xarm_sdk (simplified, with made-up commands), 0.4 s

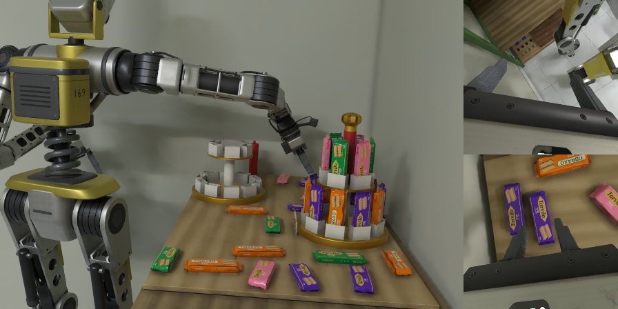R 485 -576 924, 17 -47 -86, -94 -34 0, 46. L 211 112 862, -5 -62 -78, -82 47 -32, 110. Base. Camera -1111 -849 1292, 93 32 -20, 33 -94 4
right.set_servo_cartesian([485.4, -576.4, 924.2, 179.9, -30.2, -70.2])
right.set_gripper_position(357)
left.set_servo_cartesian([211.1, 112.5, 861.8, -157.5, -32.3, -132.2])
left.set_gripper_position(850)
base.move(0.0, 0.0, 0.0)

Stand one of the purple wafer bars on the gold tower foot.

right.set_servo_cartesian([484.8, -577.2, 893.2, 180.1, -29.8, -70.3])
left.set_servo_cartesian([211.1, 112.4, 861.9, -157.5, -32.3, -132.2])
